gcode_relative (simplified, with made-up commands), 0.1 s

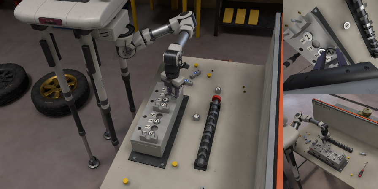R 568 -200 996, 0 0 -100, 92 -38 0, 33. Base. Camera 891 -1220 1997, -32 66 -68, 93 34 -11

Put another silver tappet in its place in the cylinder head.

G91 G1 X-14.2 Y13.3 Z-2.2 A-0.1 B-0.4 C2.1 S21.9
